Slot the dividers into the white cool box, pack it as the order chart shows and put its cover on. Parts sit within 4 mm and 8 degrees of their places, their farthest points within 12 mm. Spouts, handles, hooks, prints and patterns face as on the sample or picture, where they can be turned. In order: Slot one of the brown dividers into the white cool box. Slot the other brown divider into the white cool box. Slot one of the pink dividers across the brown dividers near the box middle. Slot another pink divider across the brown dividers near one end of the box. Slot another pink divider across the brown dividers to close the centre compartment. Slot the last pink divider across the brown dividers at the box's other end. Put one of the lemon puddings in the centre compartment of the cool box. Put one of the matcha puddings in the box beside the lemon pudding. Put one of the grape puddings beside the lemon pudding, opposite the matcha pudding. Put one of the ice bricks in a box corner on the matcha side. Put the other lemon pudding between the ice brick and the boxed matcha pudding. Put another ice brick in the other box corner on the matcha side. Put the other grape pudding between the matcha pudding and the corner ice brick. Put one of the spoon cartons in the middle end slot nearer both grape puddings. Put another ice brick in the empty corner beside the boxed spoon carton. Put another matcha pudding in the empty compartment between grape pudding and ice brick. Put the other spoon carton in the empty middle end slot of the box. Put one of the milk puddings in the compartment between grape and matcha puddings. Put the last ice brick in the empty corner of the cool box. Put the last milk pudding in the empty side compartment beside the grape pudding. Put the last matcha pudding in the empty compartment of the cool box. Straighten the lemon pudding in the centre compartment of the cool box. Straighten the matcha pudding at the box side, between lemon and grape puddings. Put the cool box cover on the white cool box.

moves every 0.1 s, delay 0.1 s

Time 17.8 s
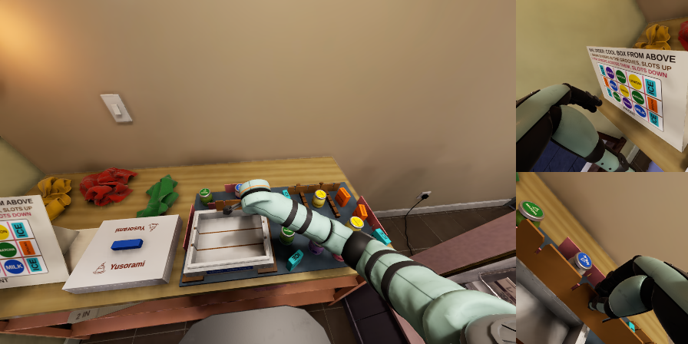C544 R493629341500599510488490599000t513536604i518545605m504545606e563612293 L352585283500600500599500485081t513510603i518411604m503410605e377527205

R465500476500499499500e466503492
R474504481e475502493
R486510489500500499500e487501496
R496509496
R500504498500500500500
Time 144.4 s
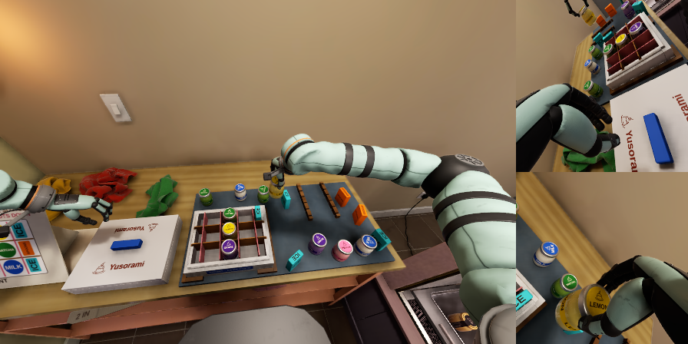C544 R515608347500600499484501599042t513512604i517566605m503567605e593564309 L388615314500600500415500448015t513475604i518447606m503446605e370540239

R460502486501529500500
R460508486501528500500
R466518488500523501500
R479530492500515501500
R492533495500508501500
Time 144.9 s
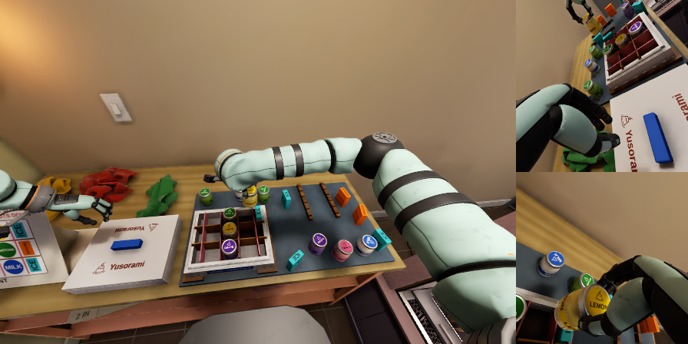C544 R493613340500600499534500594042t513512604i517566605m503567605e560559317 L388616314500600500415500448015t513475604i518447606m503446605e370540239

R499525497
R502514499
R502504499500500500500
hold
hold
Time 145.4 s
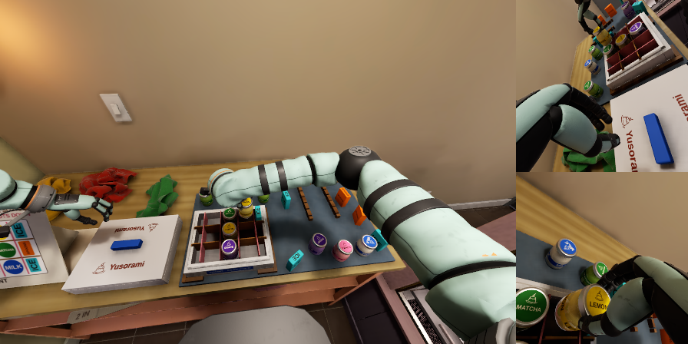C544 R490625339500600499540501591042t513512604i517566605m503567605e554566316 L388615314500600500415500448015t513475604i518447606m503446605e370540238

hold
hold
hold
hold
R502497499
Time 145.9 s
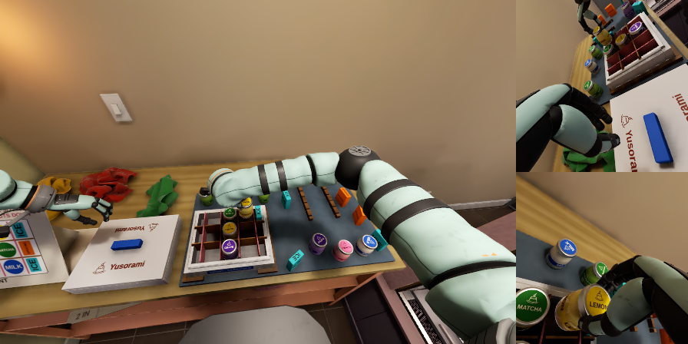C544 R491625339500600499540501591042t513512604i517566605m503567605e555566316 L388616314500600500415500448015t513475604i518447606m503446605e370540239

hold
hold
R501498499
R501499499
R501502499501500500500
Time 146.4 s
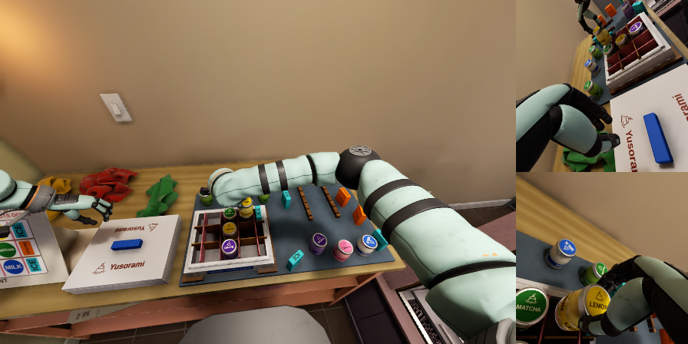C544 R491625339500600499540501591042t513512604i517566605m503567605e555566316 L388616314500600500415500448015t513475604i518447606m503446605e370540239

R501505498e498510498
R501508498e499511498
R501510499
R501512499
R501514499
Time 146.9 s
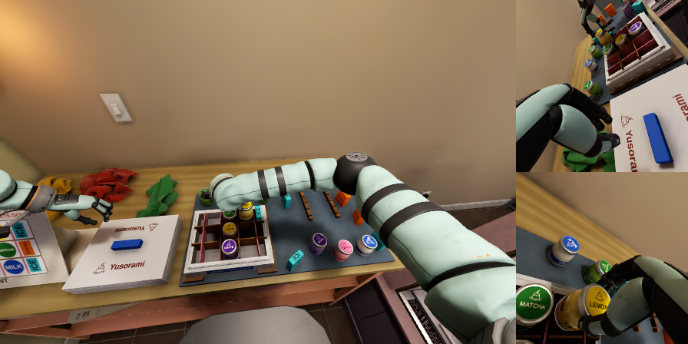C544 R491630339500600500540500591042t513512604i517566605m503567605e554570315 L388616314500600500415500448015t513475604i518447606m503446605e370540239

R501515498
R501515498
R501513499
R501510499
R501506499
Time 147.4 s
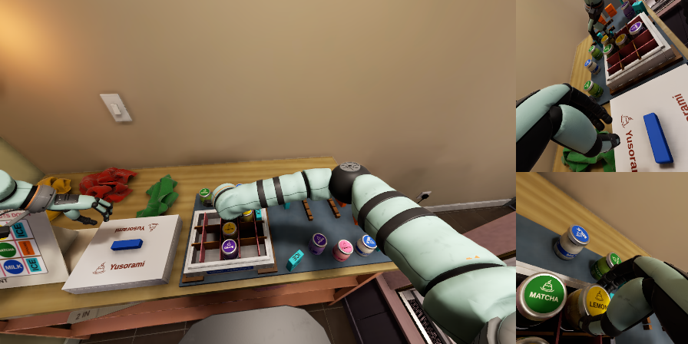C544 R491639339500600500541500591042t513512604i517566605m503567605e553575314 L388616314500600500415500448015t513475604i518447606m503446605e370540239

R501504499
R502502499
R502500499
hold
hold
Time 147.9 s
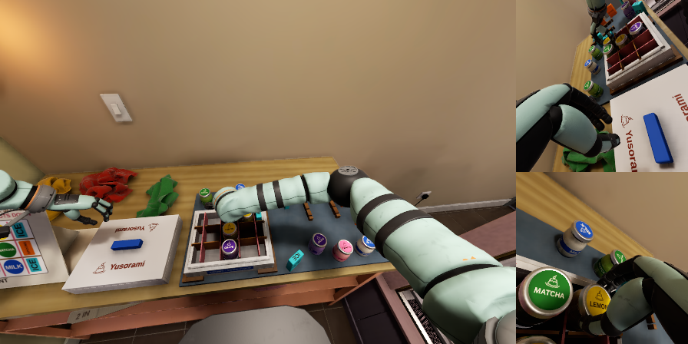C544 R491641339500600500540500591042t513512604i517566605m503567605e553577314 L388616314500600500415500448015t513475604i518447606m503446605e370540239

Rt500512498i500493499m500496499 L496495499500497500500
R501499499t501500500i500500501m500499500 L490492498500494500500
Rt500499500i500501500m500501500 L483493497500491500500
Rt500499500i500502500m500502500 L480497496500489500500
R501498499t500499500i500502500m500502500 L483502497500491500500
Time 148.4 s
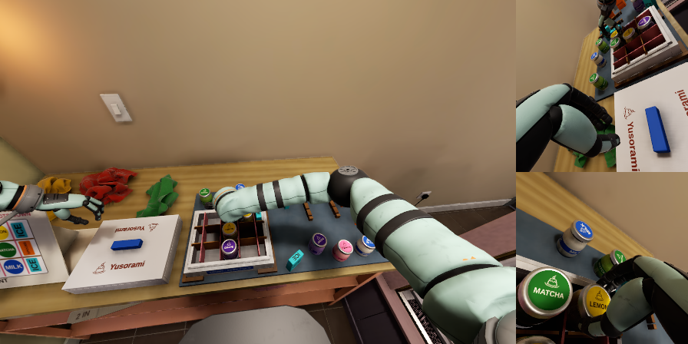C544 R490641339500600500540500591046t513510604i518568605m503569605e553577314 L381614313501600500422500437015t513475604i518447606m503446605e370539235

R501496499t500498500i500503500m500503500 L490504498500494501500
R501489500t500493500i500506500m500506500 L496503499
R504481501499502501500t500494500i500504500m500505500
R513475506497508502500t500496500m500502500
R523475512495513503500t500499500
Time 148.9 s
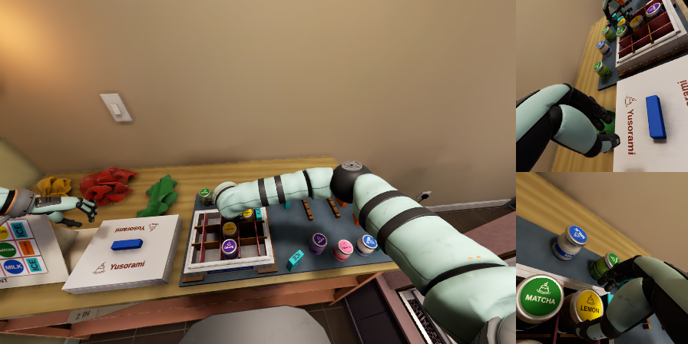C544 R492636340499600499543502590057t513505604i518573606m503574605e554575314 L378616313500600500426500433015t513475604i518447606m503446605e370540235

R529483515494517504500
R532492517495519504500
R533497518496520503500 L501498499
R533499518497520502500
R533499517499519500500
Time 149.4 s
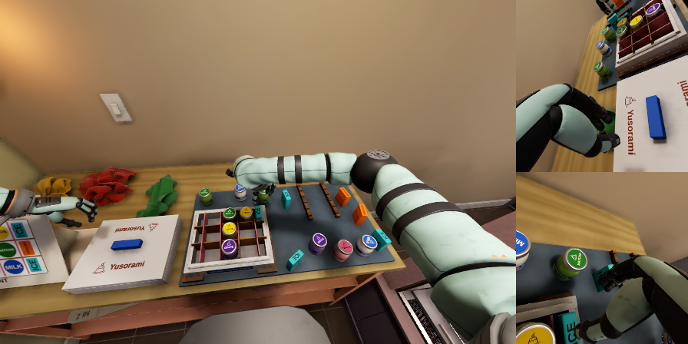C544 R507630349491599491570513570057t513504604i518573606m503574605e564568316 L378616313500600500426500433015t513475604i518447606m503446605e369540235

R532499516501519498500e502473503
R532500516502520497500e489450505
R532499517502520496500e479451503
R531498516502519495500e476464500
R527499514502516494500e475479499
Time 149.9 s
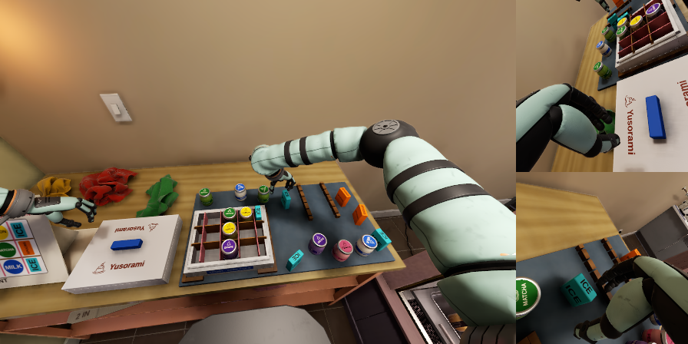C544 R525631359493600497592508539057t513504604i518573606m503574605e563551317 L378616313500600500426500433015t513475604i518447606m503446605e369540235

R520504510502511494500e479494499
R512507506502507496500e484504500
R506505502
hold
R501500498500500499500
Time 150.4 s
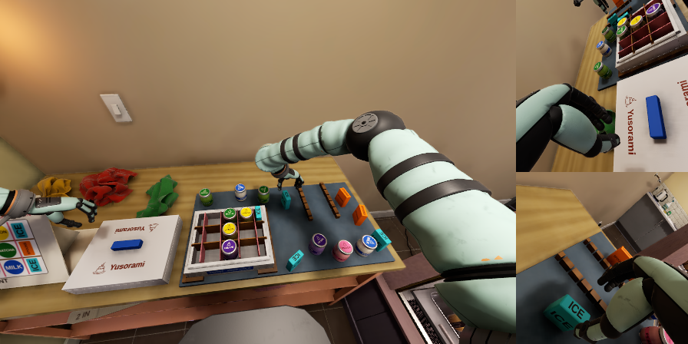C544 R532634364499600500597501524057t513504604i518573606m503574605e555547317 L378616313500600500426500433015t513475604i518447606m503446605e370540235

hold
hold
hold
hold
L503498499
R501499499
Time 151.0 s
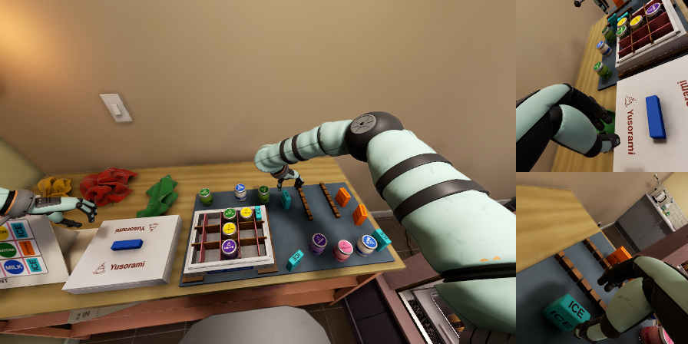C544 R532634363500600500597500524057t513504604i518573606m503574605e554547317 L378616313500600500426500433015t513475604i518447606m503446605e370540235

L502497500
L502498500
hold
hold
R501501499t500505500i500496500m500495500
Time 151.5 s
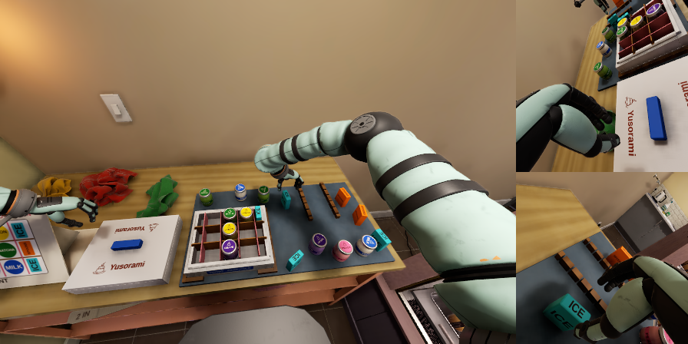C544 R532634363500600500597500524057t513504604i518573606m503574605e554547317 L378616313500600500426500433015t513475604i518447606m503446605e370540235

R501503499t500511500i500491500m500489500
R501503499t500504500i500499500m500499500
R501502499t500511499i500494499m500497499
R501502499t500502500i500496500m500496500
R501504499t500504500m500495500
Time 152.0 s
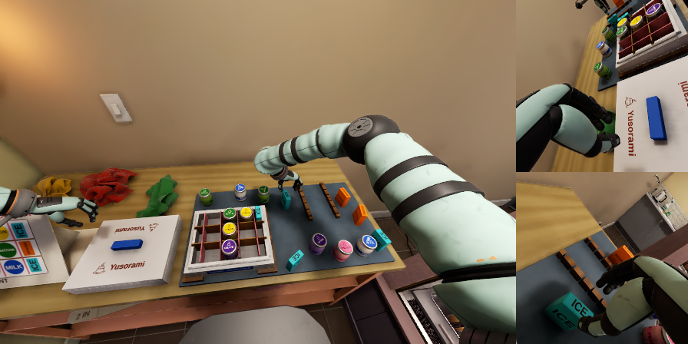C544 R532636363500600500597500524041t513514604i518567605m503568605e554549317 L378616313500600500426500433015t513475604i518447606m503446605e370540235

R501511499500499500500t500500501i500499500m500500501
R500517499t500510499i500494499m500498500
R501517499t500501500i500499500 L501498499
R501514499
R501510499
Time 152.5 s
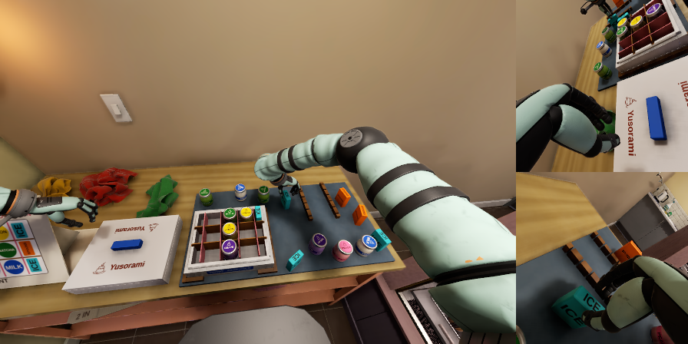C544 R532644363500600500597500525031t513519604i518562605m503563605e552554317 L378616313500600500426500433015t513475604i518447606m503446605e370540235

R501506499
R501502499
hold
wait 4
R501498500
hold
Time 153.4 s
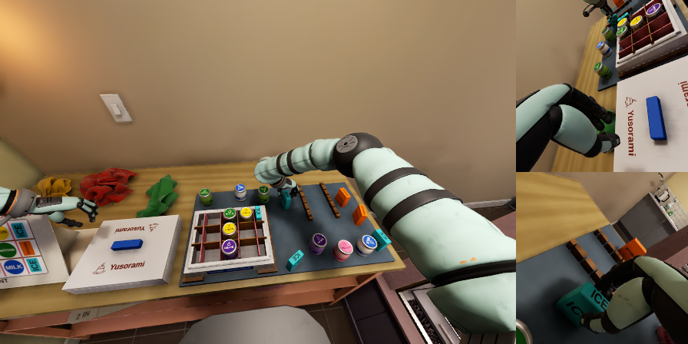C544 R532647364500600500597500525034t513516605i518563606m503563605e552557317 L378616313500600500426500433015t513475604i518447606m503446605e370540235

hold
hold
Rt500505500i500494500m500495500
hold
Ri500494500m500495500
Rt500504500i500494500m500495500
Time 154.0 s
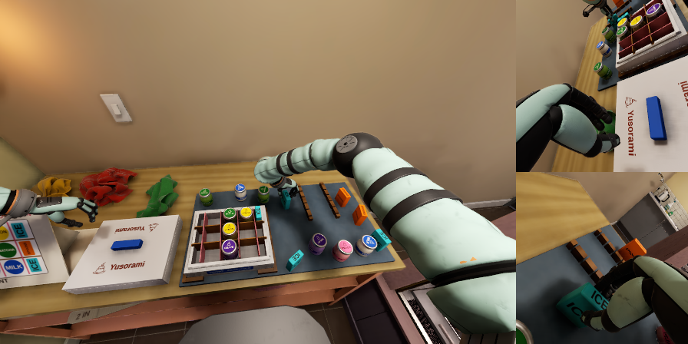C544 R532647364500600500597500525026t513520605i518558606m503559605e552558317 L378616313500600500426500433015t513475604i518447606m503446605e370540235

Rt500504500i500494500m500495500
Rt500504500i500494500m500495500
Rt500505500i500494500m500495500
Rt500499500i500499500m500497500
Rt500507498i500495498m500498499
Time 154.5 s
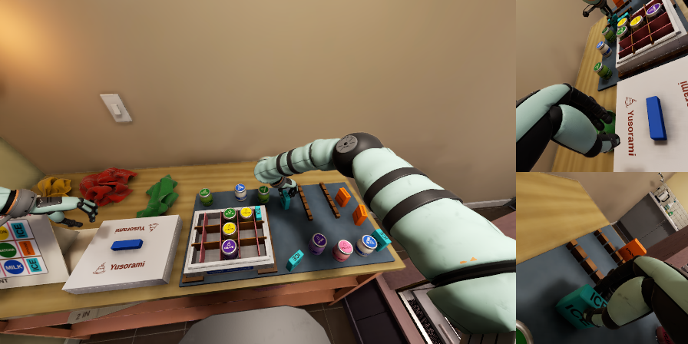C544 R532646364500600500597500525017t513522605i518552606m503553606e552558317 L378616313500600500426500433015t513475604i518447606m503446605e370540235

Rt501514496i499491497m500497498
Rt502519494i499489496m500496498
hold
R501494498i500488496m501494498
R501486498
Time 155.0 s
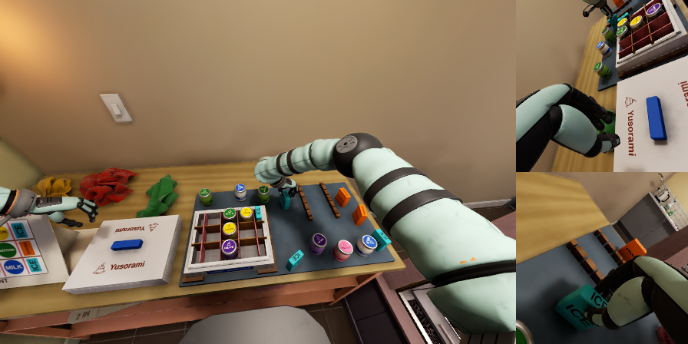C544 R532646364500600500597500525015t513524604i517552606m503552605e552558317 L378616313500600500426500433015t513475604i518447606m503446605e370540235

R500475499500498500500
R497463497500495500500
R489458494500488500500
R480459491500478500500
R474466489500472500500
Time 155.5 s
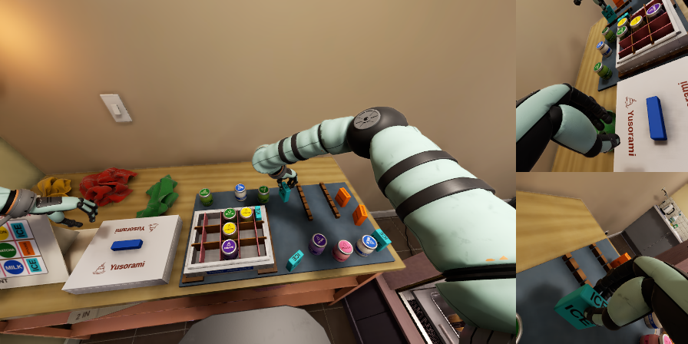C544 R528630362500600500592500539015t513524604i519551606m504552605e554545316 L378616313500600500426500433015t513475604i518447606m503446605e369540235

R472476488500469500500
R470484488500468500500
R471489488500468500500
R471493488499468500500
R471496488499468501500
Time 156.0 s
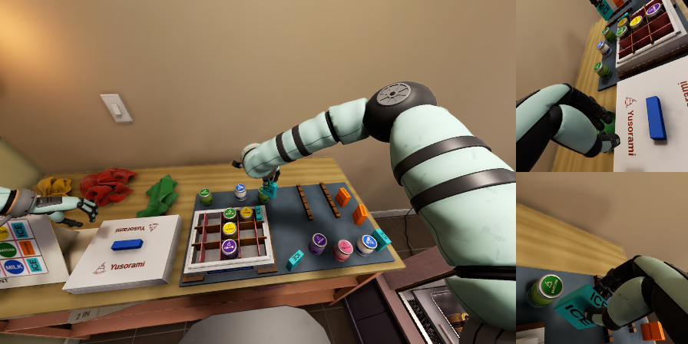C544 R511620356501600501554499584015t513524604i519551606m504552605e557535315 L378616313500600500426500433015t513475604i518447606m503446605e370540235

R471497488500468501500
R471498488500468501500
R470499488500468500500
R470499488500468500500e500507502
R471499487500468501500e500507501
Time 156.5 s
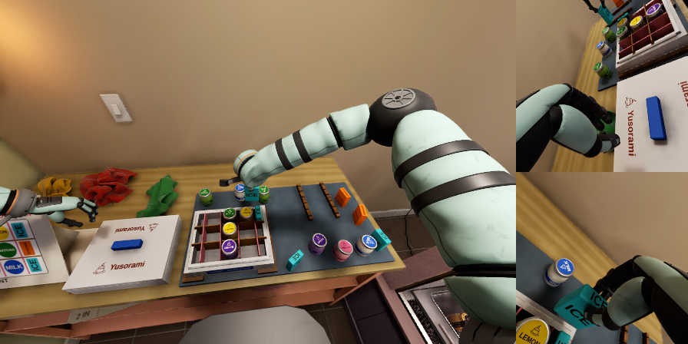C544 R494619350501600501495500600015t513524604i519551606m504552605e559537315 L378616313500600500426500433015t513475604i518447606m503446605e370540235

R471499488500468501500e500507501
R471499488500468501500
R471499488499468501500
R471500488499468500500
R470499489500468501500
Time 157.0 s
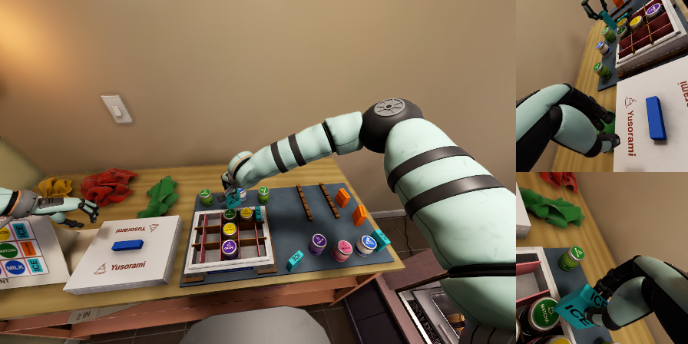C543 R477620343501600501438500578015t513524604i519551606m504552605e558541316 L378617313500600500426500433015t513475604i518447606m503446605e369540236

R470500489500468501500t503517495
R471499488499468501500
R471498488499468501500
R470498489500468501500
R472502489501469500500
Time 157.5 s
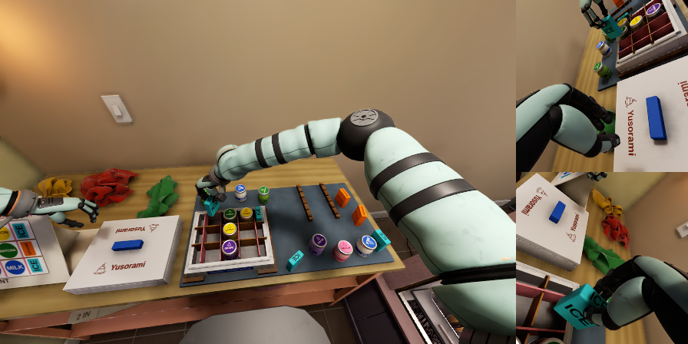C543 R460620337500600500404500528015t514524604i519551606m504552605e550546316 L378617313500600500426500433015t513475604i518447606m503446605e370540236

R475508490501471500500
R481512491500478501500
R490515494500488501500
R497512497501495500500
hold
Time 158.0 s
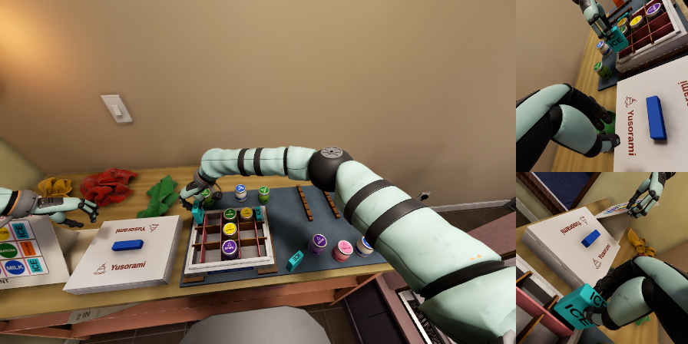C543 R449626333500600500401500489015t514524604i519551606m504552605e540564314 L379617313500600500426500433015t513475604i518447606m503446605e370540235

hold
hold
R502499499
hold
hold
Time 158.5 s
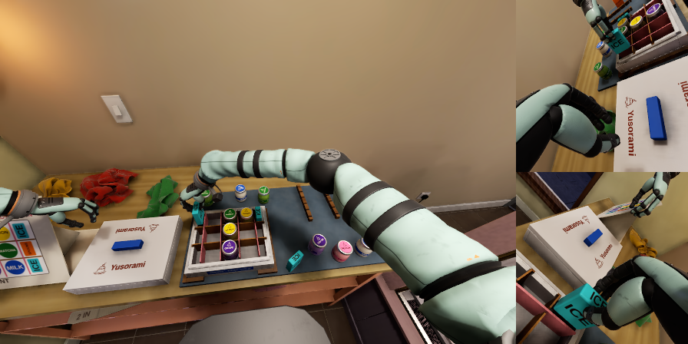C543 R449627333500600501401500489015t514524604i519551606m504552605e539565313 L378616313500600500426500433015t513475604i518447606m503446605e370540236

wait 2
R501499500500501501500
R501500501500501502500
R501502500
R501504499
R501506499
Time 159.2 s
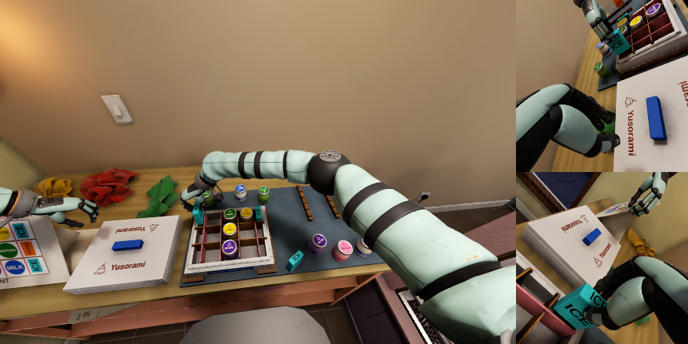C543 R449628334499600500401499489015t514524604i519551606m504552605e539567313 L378616313500600500426500433015t513475604i518447606m503446605e370540236

R501509499
R501512499
R501514498
R502516499
R502516499
